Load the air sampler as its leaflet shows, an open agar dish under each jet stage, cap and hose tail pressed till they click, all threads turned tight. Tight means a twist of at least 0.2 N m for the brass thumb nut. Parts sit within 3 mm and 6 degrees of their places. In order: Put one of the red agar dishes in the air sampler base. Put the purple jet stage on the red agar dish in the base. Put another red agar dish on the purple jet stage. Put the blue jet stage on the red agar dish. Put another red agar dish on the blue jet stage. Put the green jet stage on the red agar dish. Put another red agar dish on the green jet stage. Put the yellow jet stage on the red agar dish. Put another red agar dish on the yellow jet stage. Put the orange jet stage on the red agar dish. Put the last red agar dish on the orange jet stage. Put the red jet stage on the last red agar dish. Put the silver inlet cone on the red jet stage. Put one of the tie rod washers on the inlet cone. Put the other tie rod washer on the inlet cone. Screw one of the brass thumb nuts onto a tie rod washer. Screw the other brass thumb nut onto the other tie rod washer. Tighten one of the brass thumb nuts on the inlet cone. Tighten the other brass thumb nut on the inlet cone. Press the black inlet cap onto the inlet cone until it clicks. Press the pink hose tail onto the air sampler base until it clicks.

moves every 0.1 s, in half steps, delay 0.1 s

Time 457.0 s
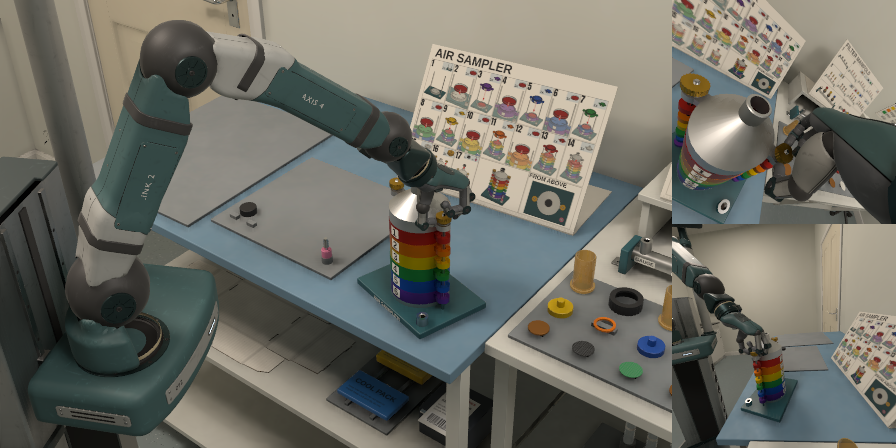C534 R528721572503600496586500552018t516524607i517570608m506543574e439620522

R498500501484472488500
R498498501483472486500
R499498502486474488500
R501500502491484492500
R500500500497494497500
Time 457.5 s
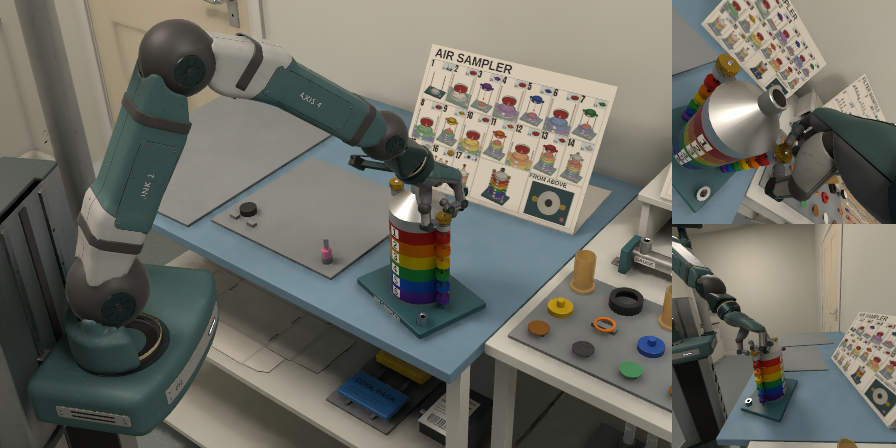C534 R528721572516597484571500571018t516524607i517570608m506543574e438619522

hold
Rt501505500i501494500
Rt501508500i500497499
Rt501510496i501490495m500500498
Rt500503499i500498499m499500500
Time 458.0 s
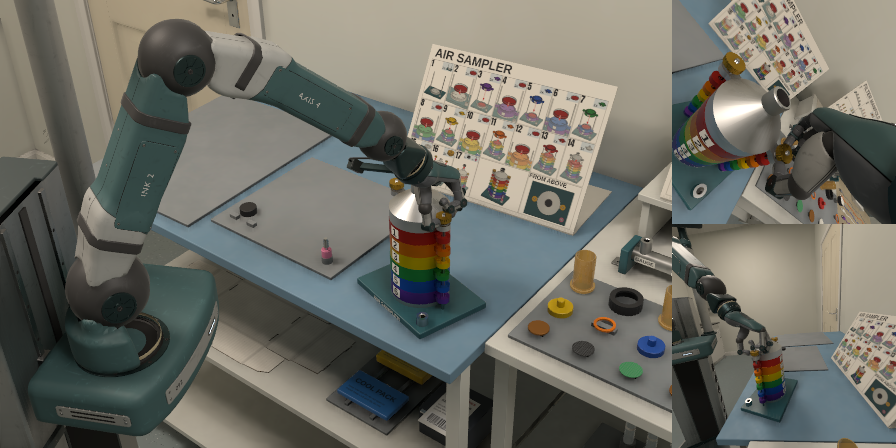C534 R528721572517597484570500571012t517528607i517566608m506543574e438619522

Rt501507496i502489496m500500499
Rt502517492i504481490m500500497
Rt503523487i505476485
Rt503523488i505478486m500500497
Rt502525487i505476486m500500497
R499498498506510505500m500500497
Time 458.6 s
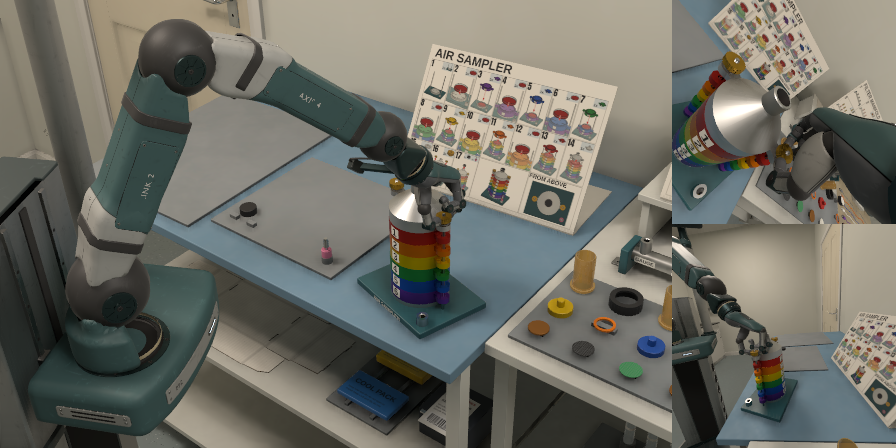C534 R528721572517597484570500571008t518530606i518564607m506543569e438619522

R499498498512520511500t501521489i504478488m500500497
R501500498515526514500t502519490i504480489m500500497
R501500498516528512500t503522488i504478487m500500497
R501500498516528512500t504524486i504476485m500500497
R499500498516526512500t503521488i504479488m500501498
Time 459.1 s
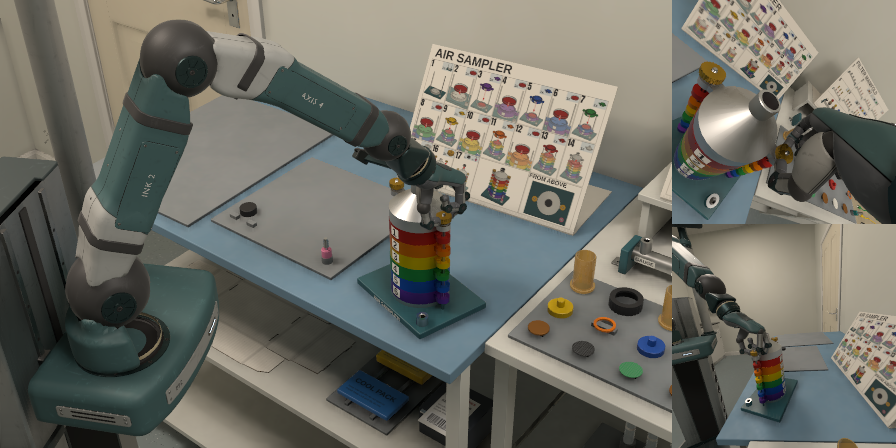C534 R528721572504600494584500555008t516530606i518563607m506544565e438620522

R499500498516526510500t505523486i505477486m500501498
R499500498517526507500t505524485i504476485m500501499
R499500498517528507500t506524486
R501500496519528507500
R501500496519528507500
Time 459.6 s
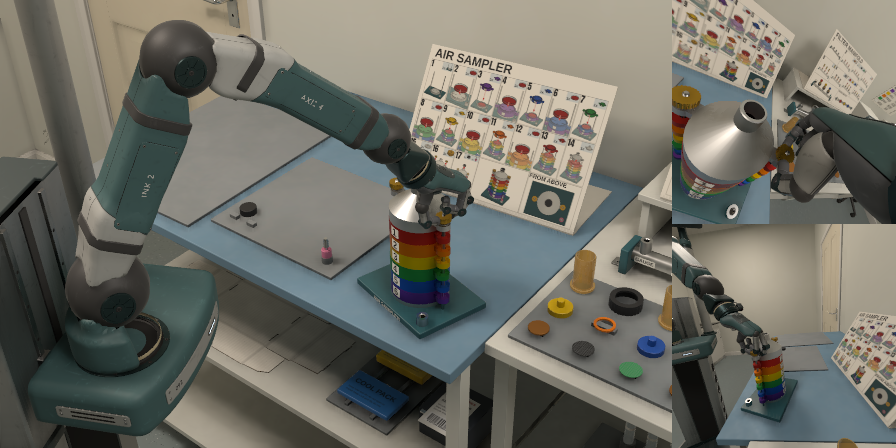C534 R527721572497600509594500534008t513531606i519563607m506545563e438619522

R501500496516524505500t506519491i502481490
R501500496511516503500t503506497i500493497
Rt502498500i499500500
Rt501496500i499502499
Rt501494500i500503499
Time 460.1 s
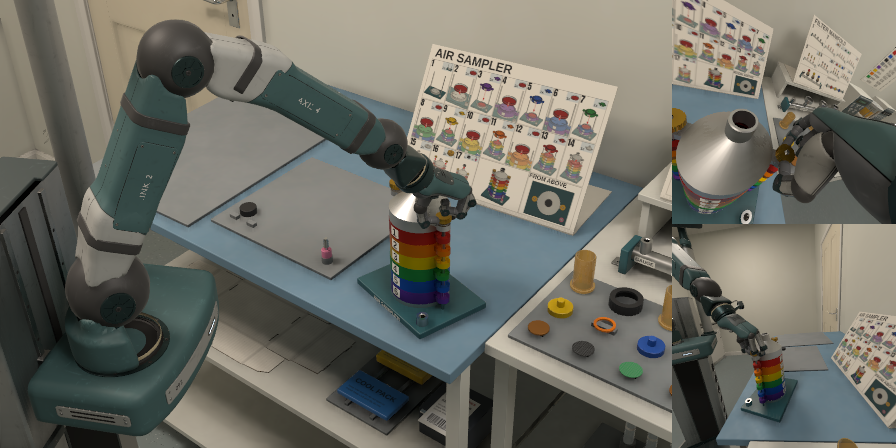C534 R527721573496598518597500522011t511529606i519565608m506545563e438619521

R501500498t503493501i499505499m500499505
Rt504495501i498505500m500498507
Rt504498500m500499509
Ri499501501
Ri500499500m500501504
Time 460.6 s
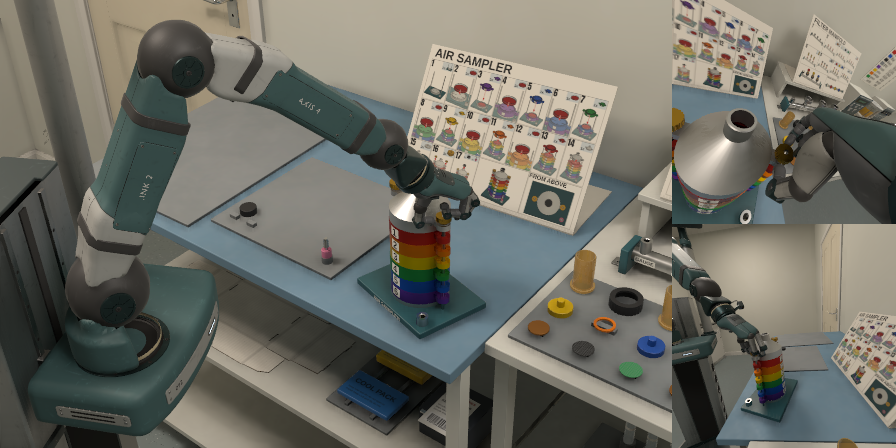C534 R528721572496598518598500522019t516523606i517571607m506543572e438619521

Rt501501500i500499500
hold
Rm500500501
R500500500498498501500
R500498500491488499500
R500498500482476495500
R500498500479470494500
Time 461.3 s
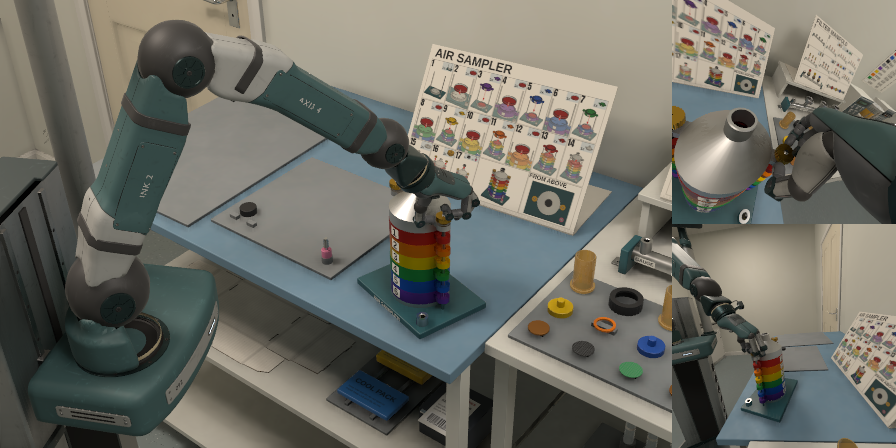C534 R528721572496599513596500528018t517524606i517570607m506544574e438619521

R501500502479468492500
R501500502479468492500
R501500502480468489500
R500500500482468489500
R500500500481470487500
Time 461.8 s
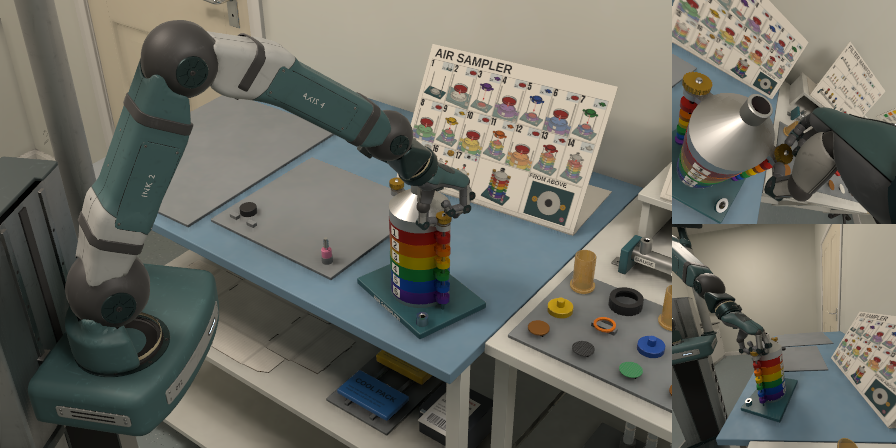C534 R528721572503600494584500554018t517524606i517570607m506544574e439620522

R501498502483470486500
R499498502483470486500
R498500501489480491500
hold
hold
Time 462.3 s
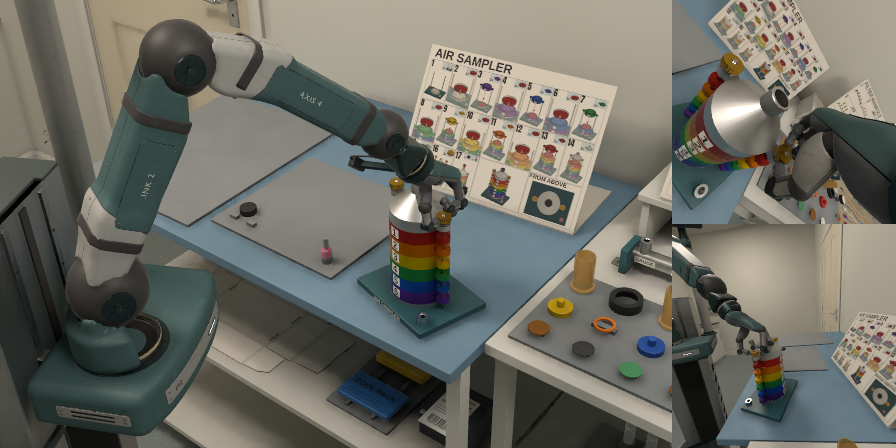C534 R528721572516597483570501572018t517524606i517570607m506544574e438619523

Rt501505500i501494500
Rt500508500i500497500
Rt501510497i502490496m500500498
Rt500497500i500498500m500500501
Rt501506497i502491496m500500499
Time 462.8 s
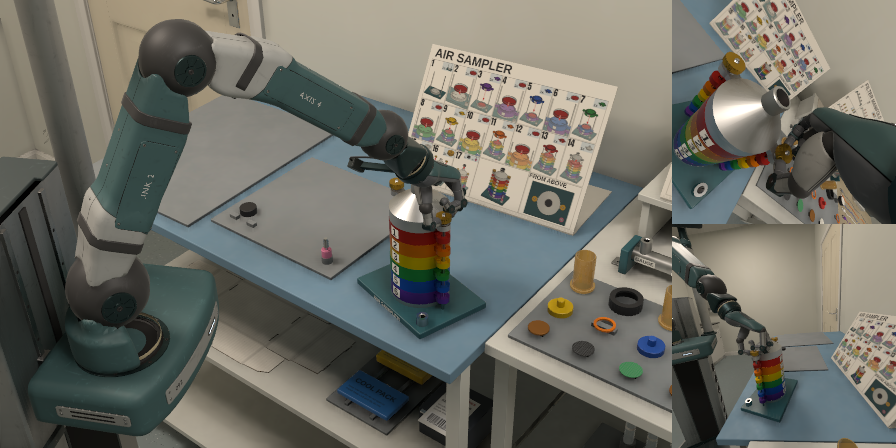C534 R528721571516597483570501571011t517529606i518566607m506544573e438619522

Rt502517492i503483491m500500497
Rt503525487i505478486
Rm500500497
R500498500502502499500t503525487i505476486m500500497
R500498500506510505500m500500497
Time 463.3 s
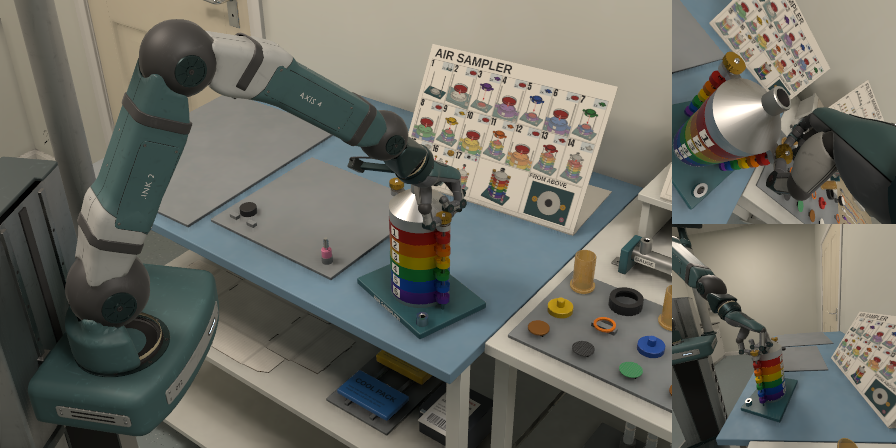C534 R528721572516597483570501571008t518530605i518564606m506544570e438619523

R501498498512520511500m500500497
R503498497514526512500m500500497
R501500498516528512500
R501500498516528512500m500500497
R503500495516528512500
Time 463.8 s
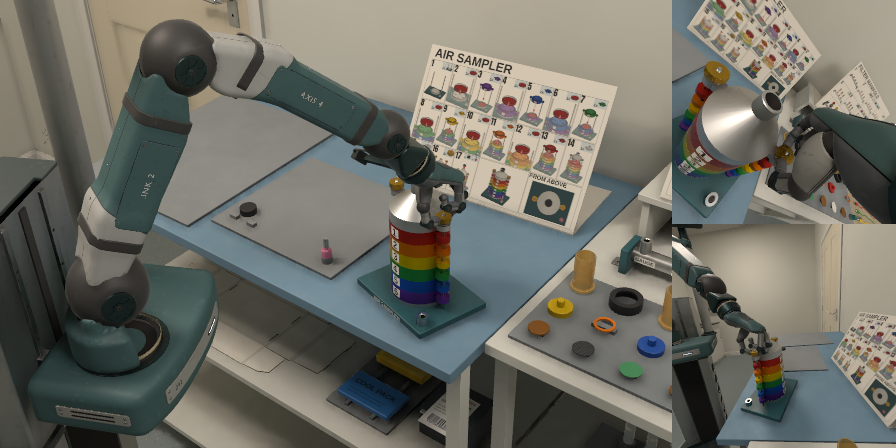C534 R528721572505600492582500557008t516531606i519563607m506544566e438620522

R503500495516528510500
R503500495517528509500t505524485m500501498
R501500498517528507500t505522487i504479488
R501500498519526507500t505524485i504477486
R501500496518526505500
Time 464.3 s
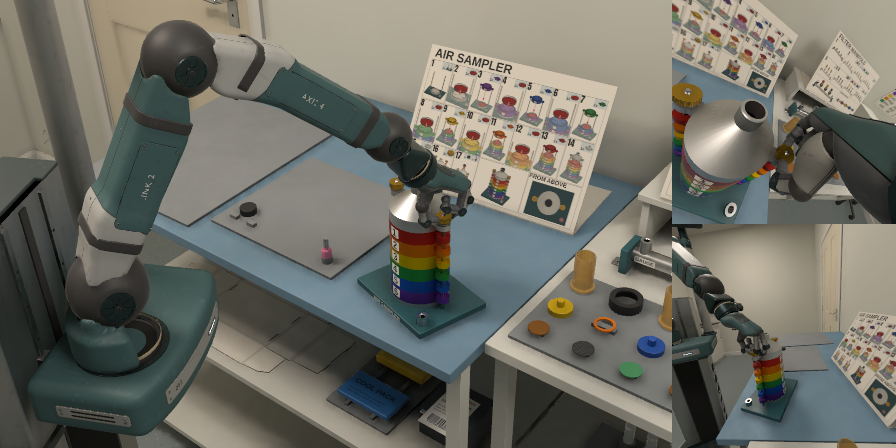C534 R528721572497600507593500536009t515530606i518563607m506545562e438619522

R501500496518526505500t505519490i503482490
R501498498512516505500t502506497i500493497
Rt501498500i499500500
Rt501496501i498502499
Rt501494500i499504499
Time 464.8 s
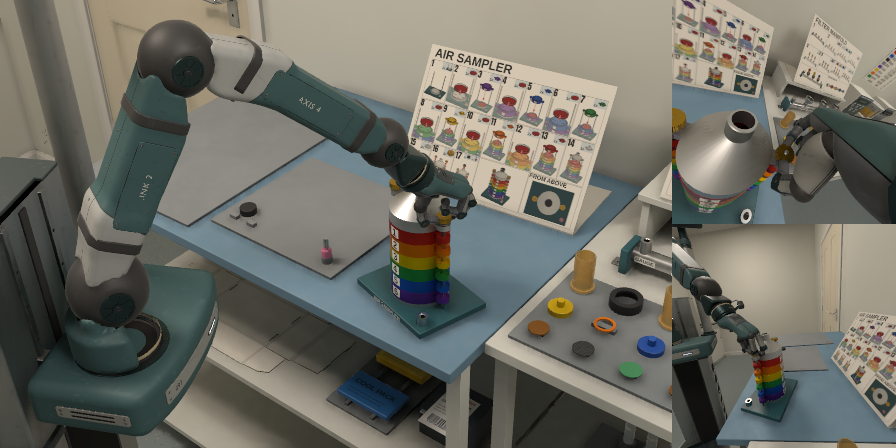C534 R527721573496598517597500523010t513529606i518565608m506545562e438619521

Rt503494501i499505500m500499505
Rt503495500i499505501m500499506
R499500498500500500500t502498500i499502501m500500506
Rt501500499m500500506
Rm500500506
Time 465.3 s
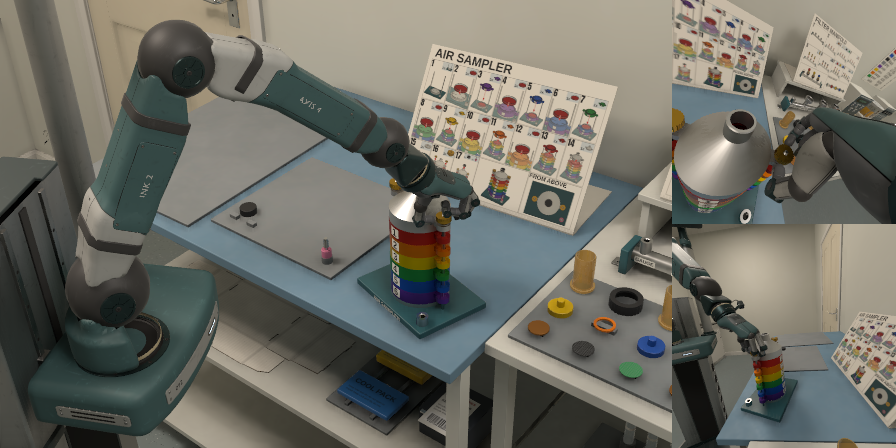C534 R528721572496598517597501522020t516523607i517570608m506544568e438619521

hold
hold
Rt500501500m500500501
R500500500500498500500
R500500500493488496500
R500502500484476495500
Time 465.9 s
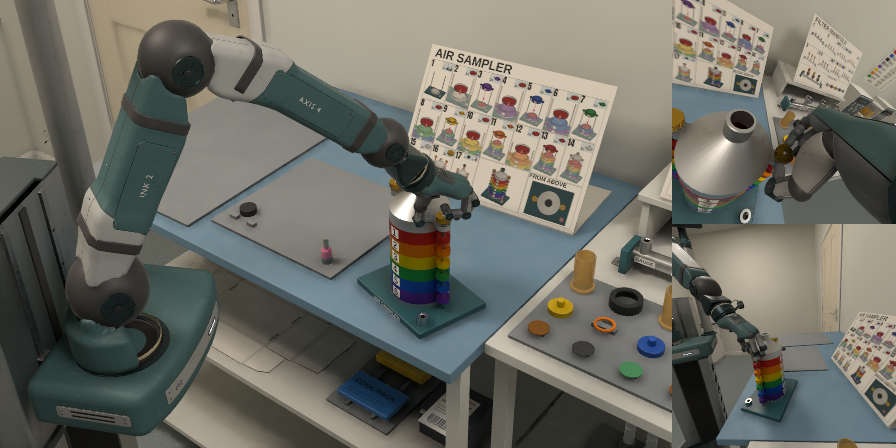C534 R528721572496599516597500524018t517524606i517570608m506544574e438619521

R501500502479470492500
R502500501479470492500
R500500500481468491500
R498500501480468489500
R501498502481468487500
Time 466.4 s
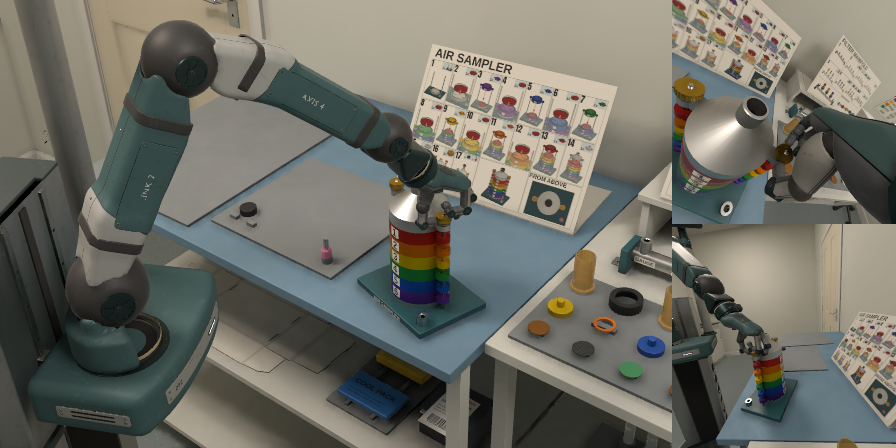C534 R528721572501600498587500549018t517524606i517570608m506544574e439620522

R501498502481468487500
R500500500481468487500
R498500501483472486500
R498500501491482490500
hold
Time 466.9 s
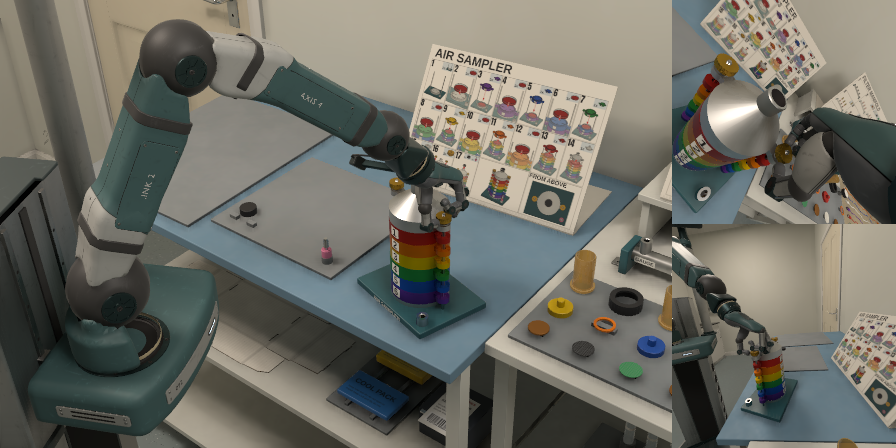C534 R528721571516597484571500570018t517524606i517570608m506544574e438619522

hold
Rt501505500i501494500
Rt501508500i501496499
Rt501510497i502490496m500500498
Rt500503500i500499499m500500501
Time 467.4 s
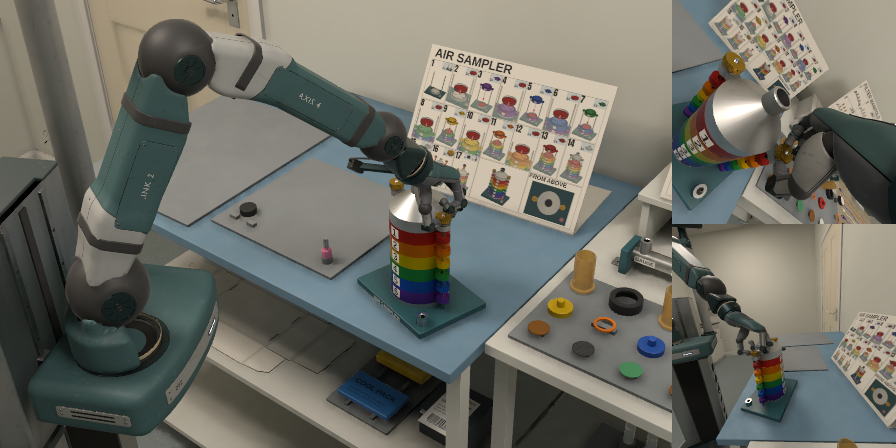C534 R528721571517597484570500571012t517528606i518566608m506544574e438619522

Rt501507497i502490496m500500499
Rt502516492i503482490m500500497
Rt503523487i505477486
Rm500500497
R500498500500502500500t504525487i505476487m500500497
R500498500506510505500t504524487m500500497
R501498498512520511500m500500497
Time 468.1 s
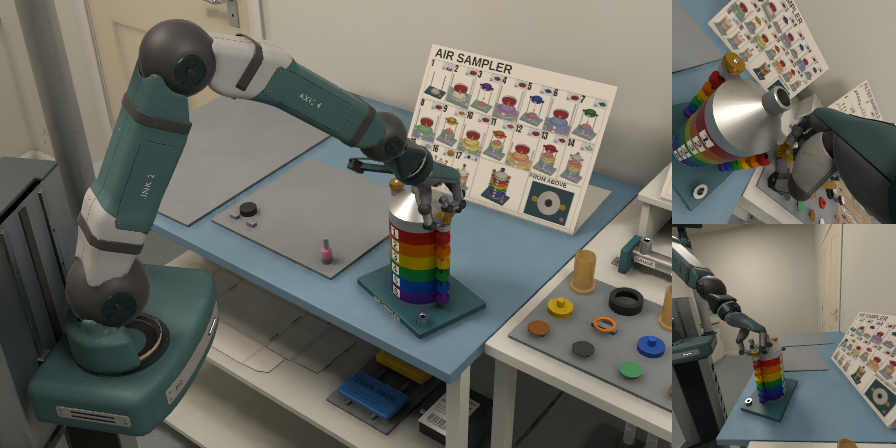C534 R528721572515598485572500570008t516530606i518563607m506544568e438619522

R501500498514526512500t504525485i505477485m500500497
R501500498516528512500
R501500496516528512500m500500497
R501500496516526512500
R501500496516526510500
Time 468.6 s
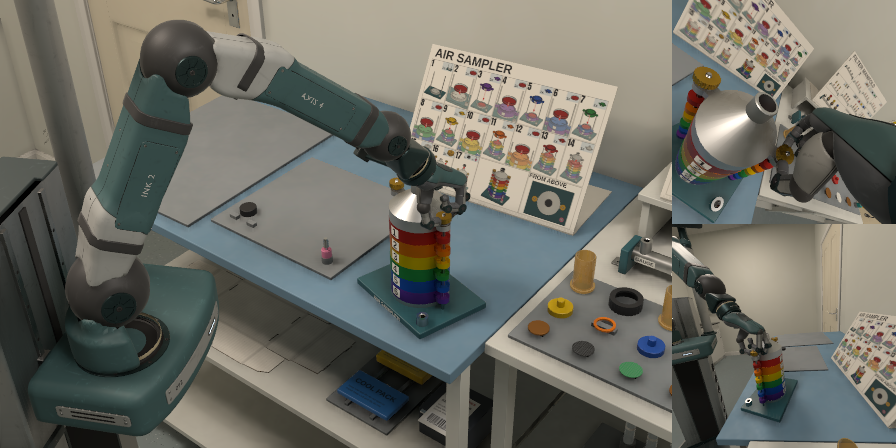C534 R528721572502600497586500551008t513530606i518563607m506544564e438620522

R501500496517528509500t508525485i504477486m500501499
R501500496517528507500
R503500495517526507500
R502500493519526507500
R502498493518526505500t505519490i502482490
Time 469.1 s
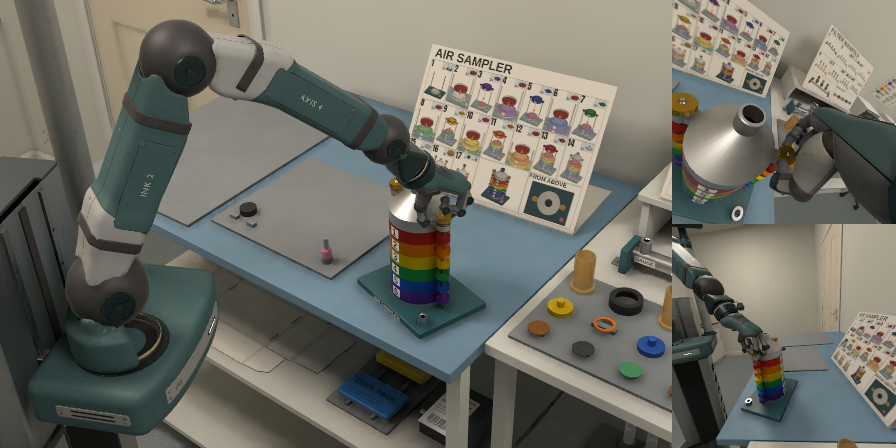C534 R527721573496599512596500529008t515531606i519563607m506545563e438619522

R502498493511516503500t502507497i500493497
R502498493504508501500t500499500i499500500
R503500495t500496501i499502500
Rt500495500i500503499
R502500499500500500500t501493501i499505499m500499505
